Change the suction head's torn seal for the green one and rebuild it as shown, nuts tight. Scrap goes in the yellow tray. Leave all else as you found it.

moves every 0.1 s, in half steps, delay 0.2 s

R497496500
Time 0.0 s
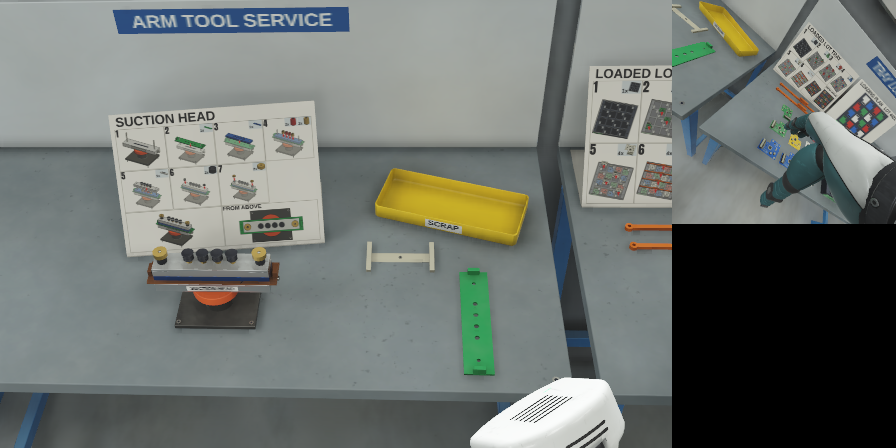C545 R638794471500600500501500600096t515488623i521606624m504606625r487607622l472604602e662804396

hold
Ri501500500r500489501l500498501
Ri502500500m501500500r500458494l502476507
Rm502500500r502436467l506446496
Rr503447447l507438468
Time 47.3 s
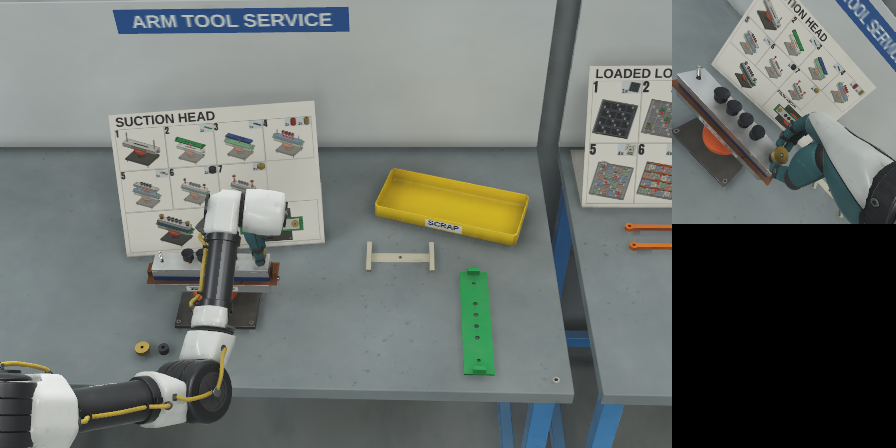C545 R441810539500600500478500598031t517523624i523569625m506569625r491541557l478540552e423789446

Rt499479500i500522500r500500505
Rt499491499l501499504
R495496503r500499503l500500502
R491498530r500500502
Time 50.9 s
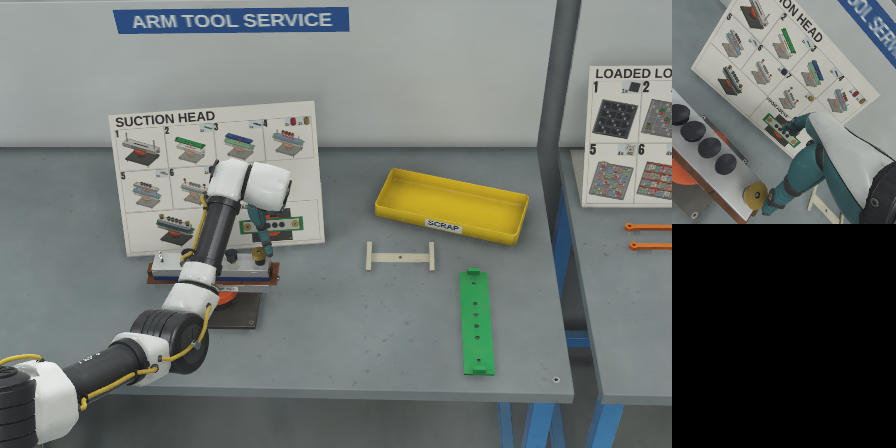C545 R440811557500600499478501598096t508484621i524601626m506601625r490540566l479539560e412779465

R471496471t510507503
R487496456t509502502
R506496452t506498501
R523498458t504492499
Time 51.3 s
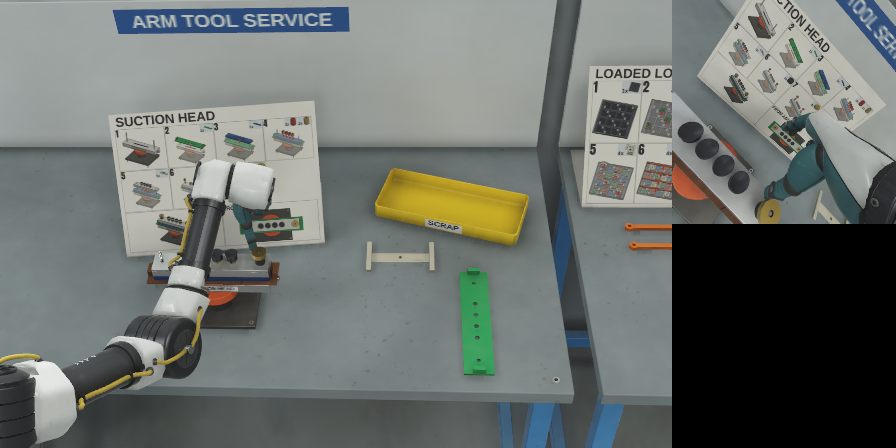C545 R434810554500600500478500598085t514501626i524601626m506601625r490540566l479539560e411785461

R534498472t499490498
R533498499t495491497
R528496524t491494498
R510496539t490499499
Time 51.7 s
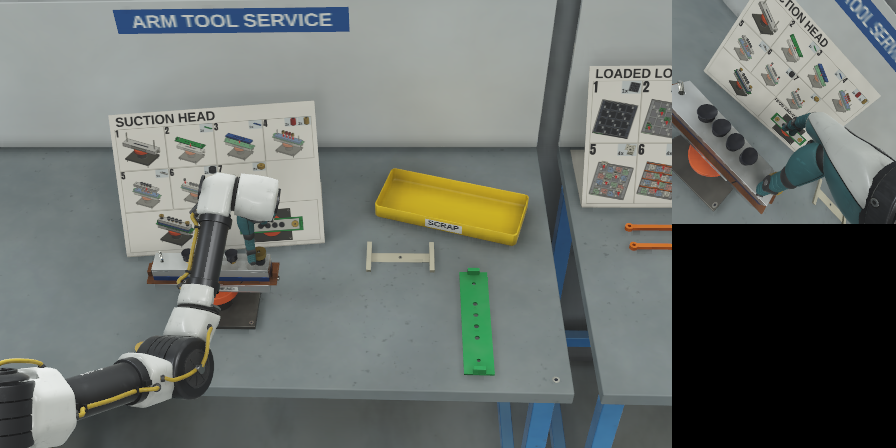C545 R439810549500600499479500598096t524490624i524601626m506601625r490540566l479539560e416785457

R491494544t490505501
R474494540t494510503
R461494528t501511504
R470496513t505510504
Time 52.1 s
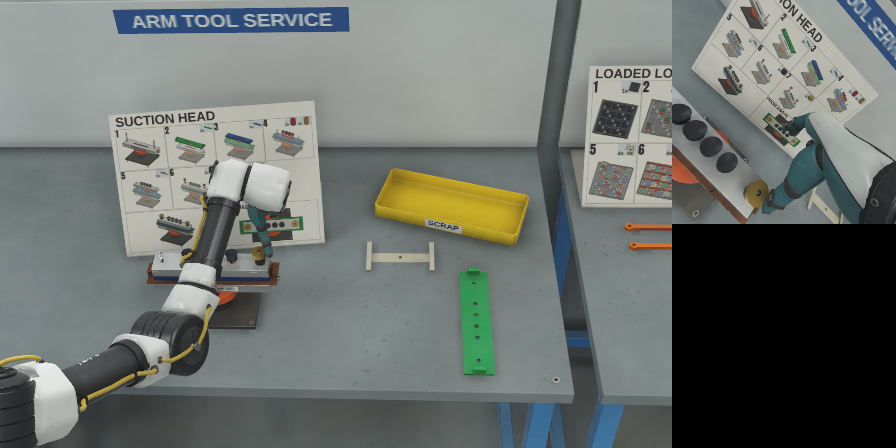C545 R440810556500600499478501598096t508486621i524601626m506601625r490540566l479539560e412779465

Rt507505502
Rt504500501
hold
hold
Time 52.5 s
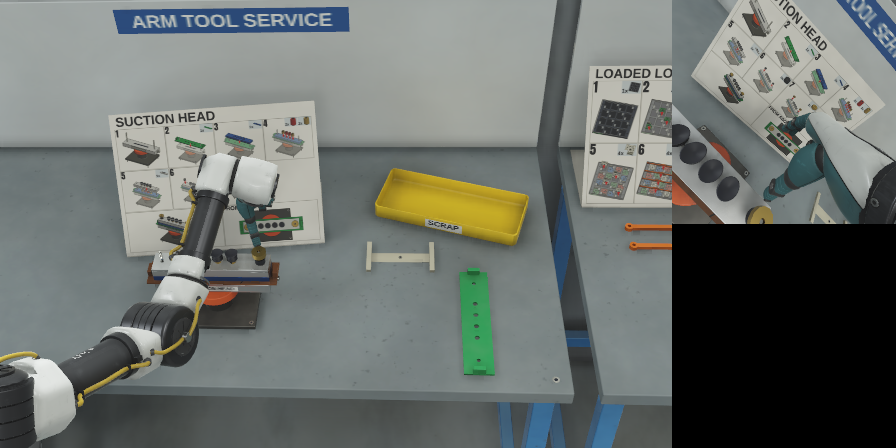C545 R436810559500600499478501598092t514495625i524601626m506601625r490540566l479539560e410779466

hold
R487494485t500499500
R480494467
R490496456
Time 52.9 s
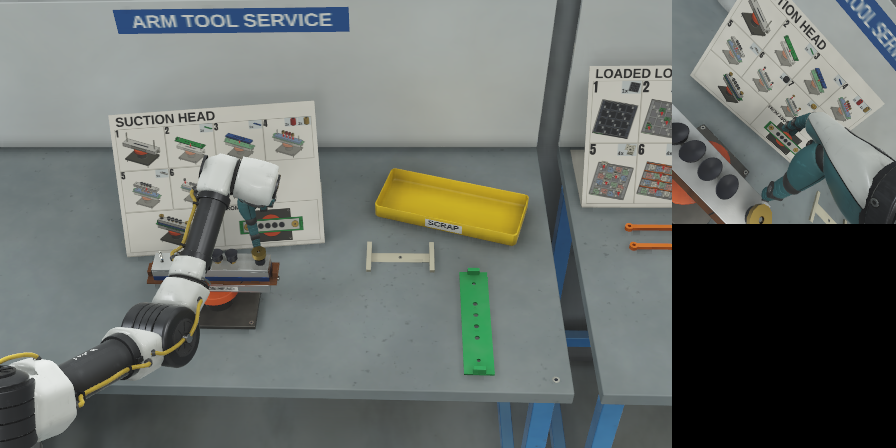C545 R436810558500600500479500598093t515493624i524601626m506601625r490540566l479539560e410780465

R505498453
R524498457t500492498
R536498471t496491497
R535496498t493491497
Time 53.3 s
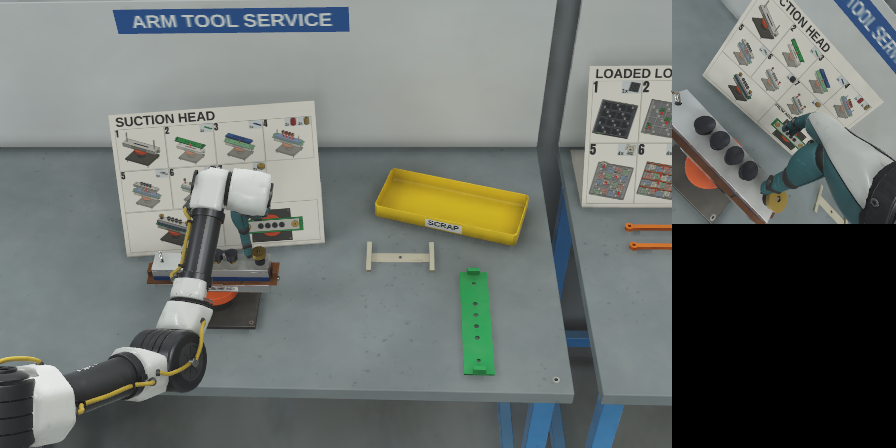C545 R435810550500600500479500598088t521498626i524601626m506601625r490540566l479539560e414787457

R527496525t491495498
R506496542t494498499
R489496544t496503501
R472494533t499505502
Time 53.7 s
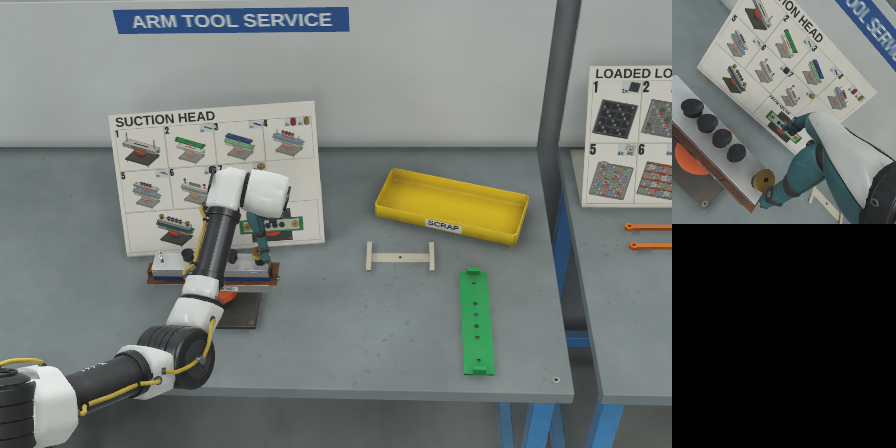C545 R442810553500600499479501598096t512485622i524601626m506601625r490540566l479539560e414781461

R463494520t503508503
R465496495t506506503
R469496472t510506503
R487498456t512502502
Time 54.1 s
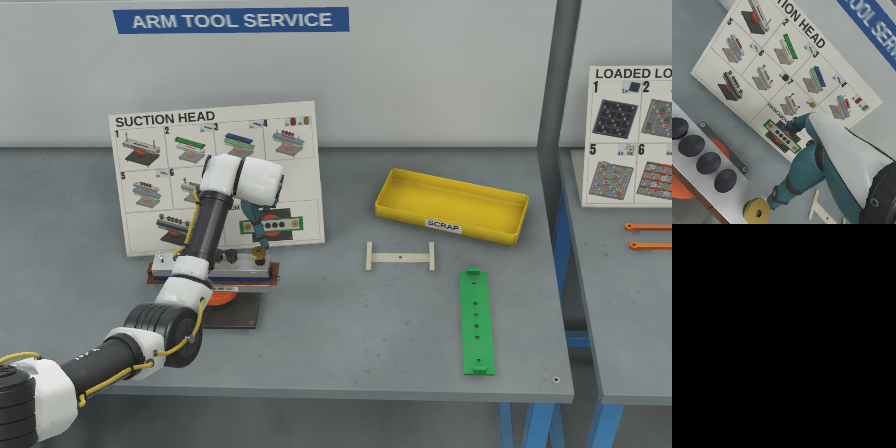C545 R436810558500600500478500598093t506493623i524601626m506601625r490540566l479539560e410780465

R504498452t510496500
R523498458t505492498
R534498472t500490497
R535496498t495491497
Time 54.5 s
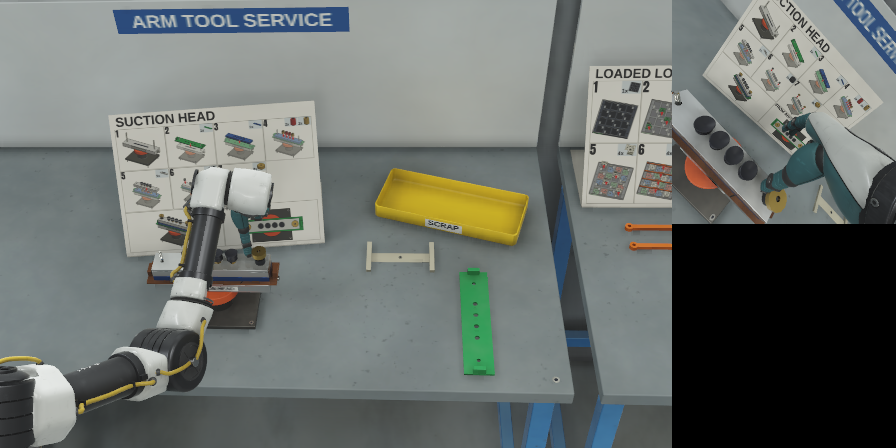C545 R435810550500600500478500598087t523499626i524601626m506601625r490540566l479539560e414787457

R527496523t491493498
R510496539t490498500
R491494544t490505501
R472496538t494511503
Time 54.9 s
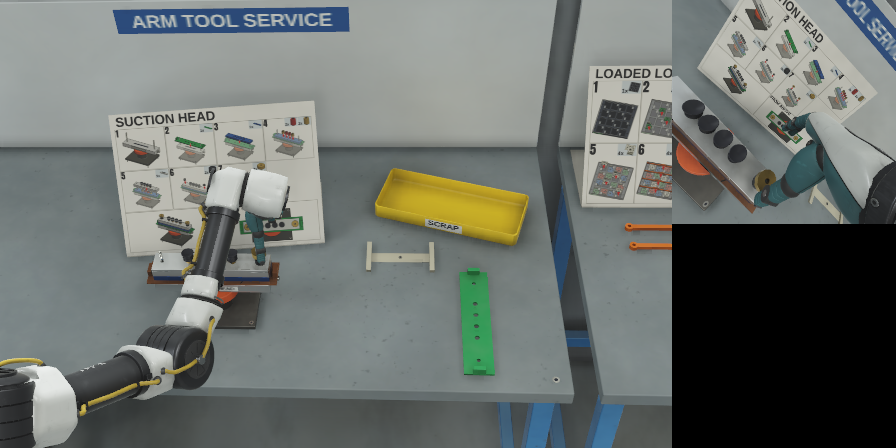C545 R442810552500600499479501598096t518481621i524601626m506601625r490540566l479539560e414781461

R461496524t499514505
R462496497t505513505
R471496471t507508503
R490496456t504501501
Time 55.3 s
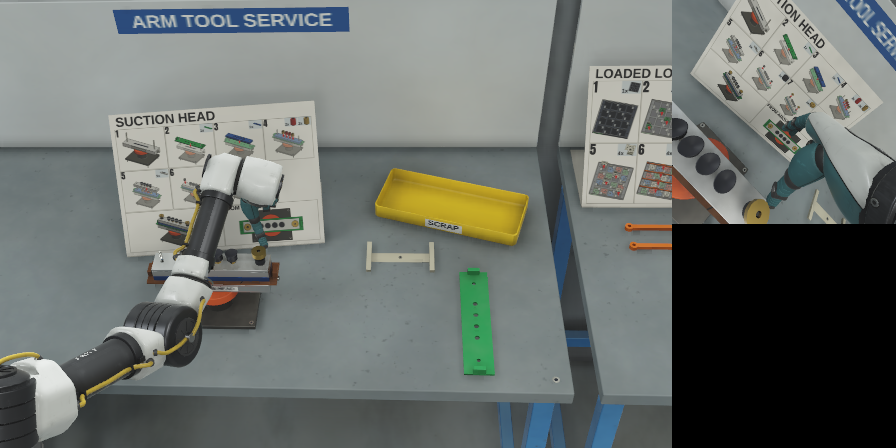C545 R436810558500600499478501598093t510494624i524601626m506601625r490540566l479539560e410780465

R505496453t503496499
R524498460t502490498
R534498472t498486497
R535496498t493488497
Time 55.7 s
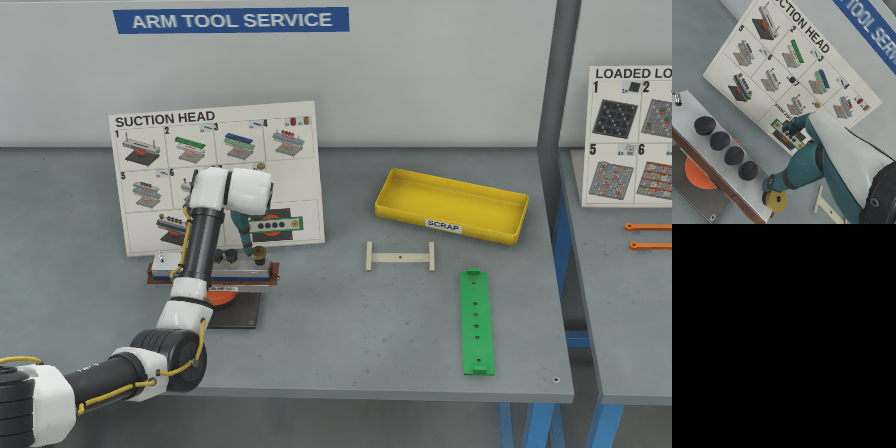C545 R435810550500600500479500598086t521500626i524601626m506601625r490540566l479539560e414787457

R526496524t493494498
R505496540t496498499
R487496542t498501500
R471494536t501504501
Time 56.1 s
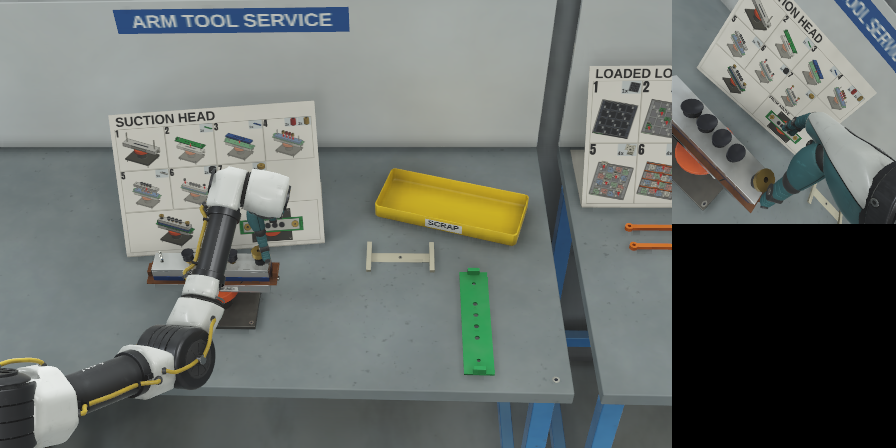C545 R442810553500600499479501598096t512486622i524601626m506601625r490540566l479539560e415781461

R463494520t504505502
R464496493t506504502
R474498469t505502501
R493496457
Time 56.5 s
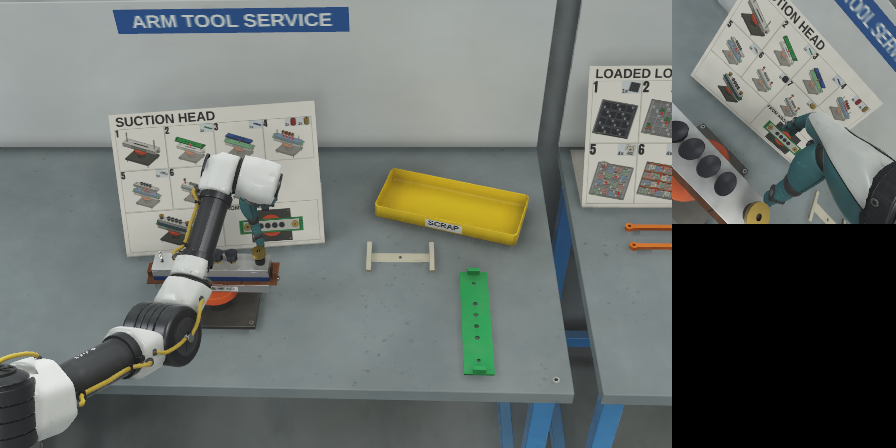C545 R435810558500600499478501598095t513491624i524601626m506601625r490540566l479539560e410780465

R508498454
R525498462t498496499
R532496469t495497499
R529494454t494499500
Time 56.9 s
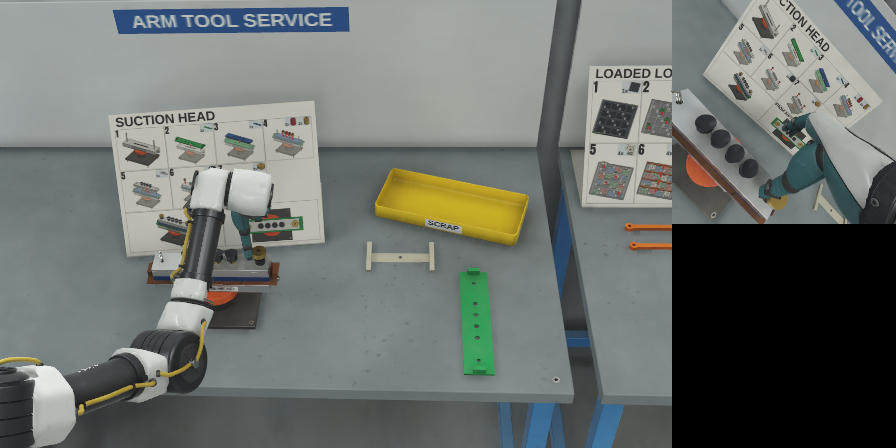C545 R436810549500600500479500598094t520492624i524601626m506601625r490540566l479539560e414787457

R517492440
R506494452t499501500
hold
hold
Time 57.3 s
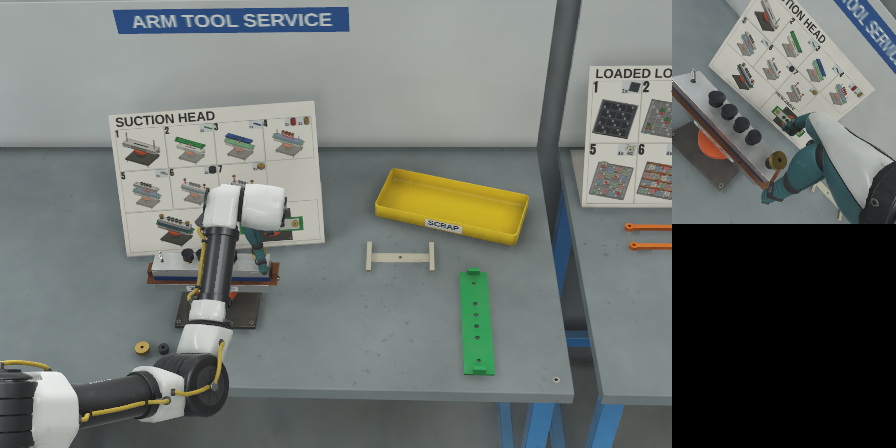C545 R441809540500600500479500598095t514491624i524601626m506601625r490540566l479539560e423789447

Rt501500500
hold
hold
hold
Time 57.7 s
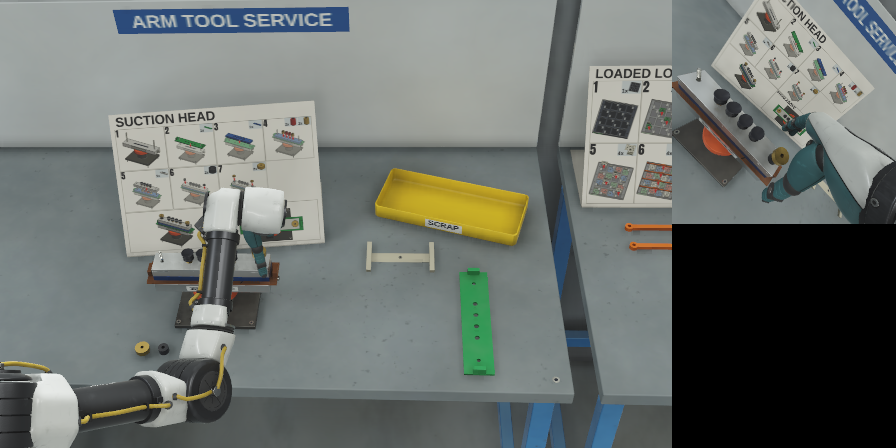C545 R441809540500600499478500598094t515492624i524601626m506601625r490540566l479539560e423789447

hold
hold
R498494497
hold
R498496497
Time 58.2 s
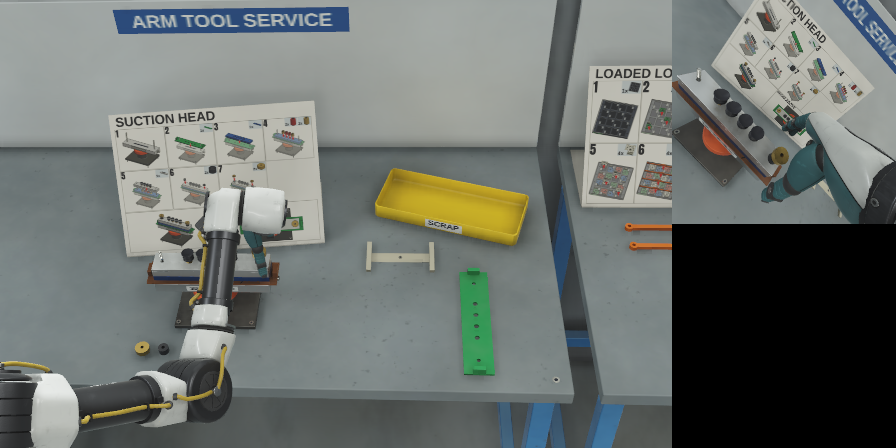C545 R441809539500600500478500598094t515492624i524601626m506601625r490540566l479539560e423789447

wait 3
Rt500513501i500489500m500489500
Rm500488500
Rt500512500i500490499m500489500
Rt500509499i500491499m500488500
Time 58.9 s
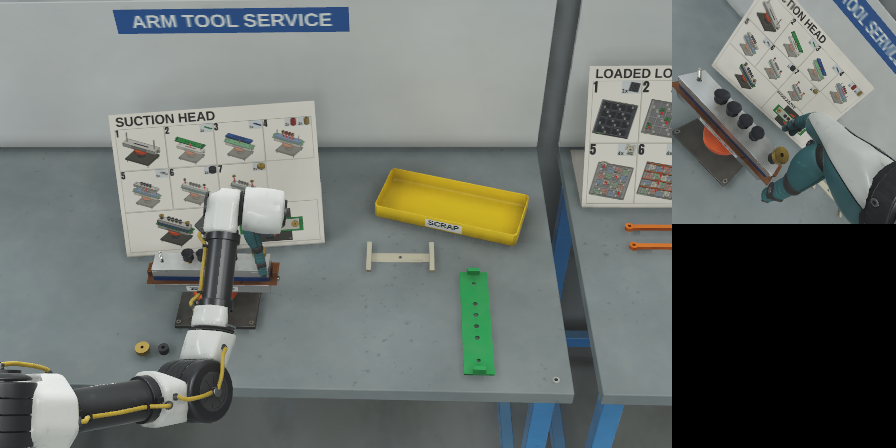C545 R441809539500600500478500598082t515498625i524595626m506596626r490540566l479539560e423789446

Rt500509500i500490500m500488500
Rt500511500i500488500m500488500
Rt500511500i500488500m500488500
Rt500509500i500488500m500488500
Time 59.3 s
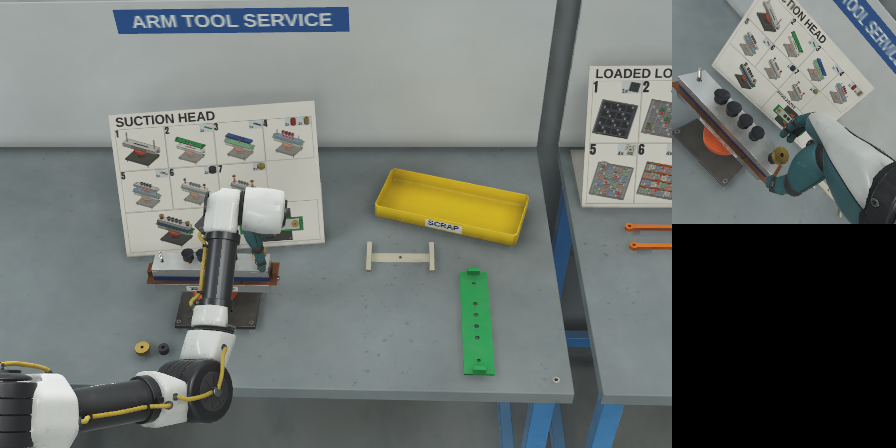C545 R441809539500600500478500598056t515511625i524582625m506581626r490540566l479539560e423789446

Rt500510500i500488500m500487500
Rt500510500i500488500m500487500
Rt500511500i500492500m500494500
Rt500510500i500494500
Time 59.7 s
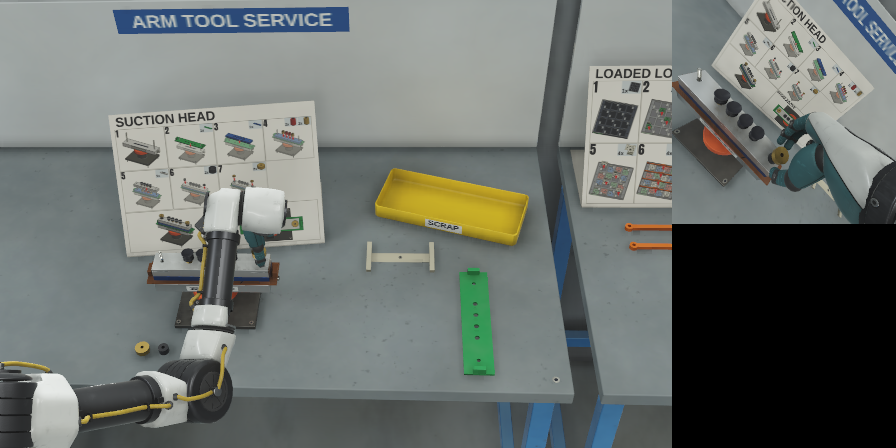C545 R441809539500600500478500598029t515523625i524567626m506566626r490540566l479539560e423789446

Rt500503499i500498499m500497498
Rt501508497i499496498m500493497r500500498l500500498
Rt501512495i499493497m500491496r500500497
Rt501510497i499495498m500493497l501500497
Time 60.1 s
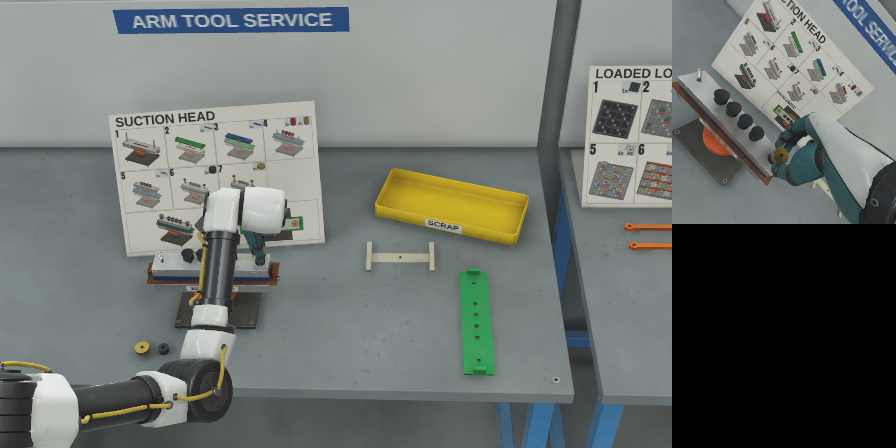C545 R441809539500600500478500598022t515527625i524563626m506564626r490540566l479539560e423789446

R498494497502478499500r500500497l501501497
R498494497500440500500i499496499m499494498r500500497
R498494497500418500500i499495499l500500498
R498494497501418502500t501512497m499493497r500500497l500500498
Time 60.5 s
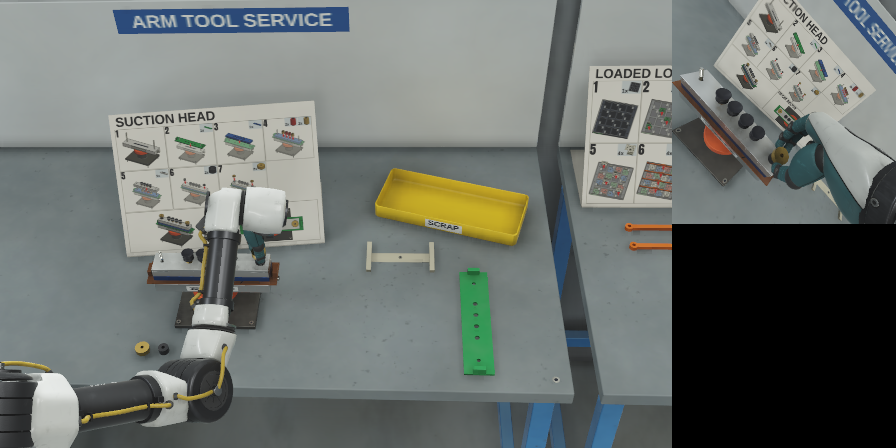C545 R441809539500600500467500594021t515527624i524563625m507563625r490540562l479539556e424786449

R498494497501426502500t502513497i499493498m500492497l500500498
R496492498502440499500t502514496r500501497l500501498
R496488498502466499500l500501498
R498486497t501514496r499501498l500501498
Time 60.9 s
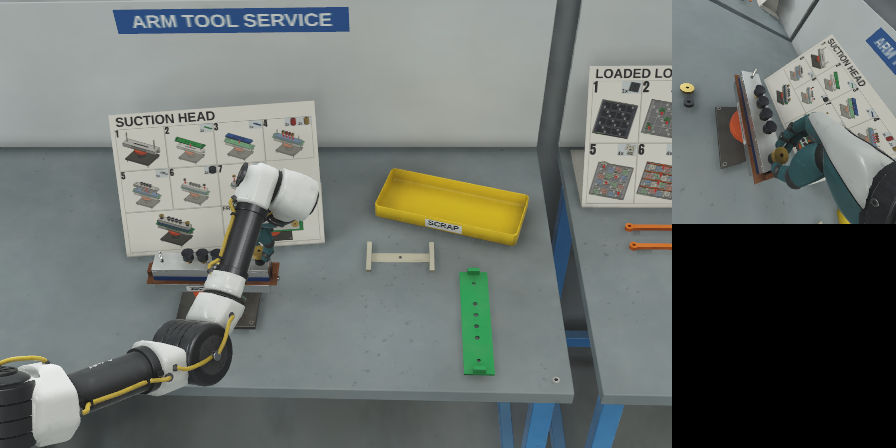C545 R441809539500600500421500561020t516527624i524563625m506562625r490540559l479540554e422773461

Rr499501498
hold
hold
R496486498
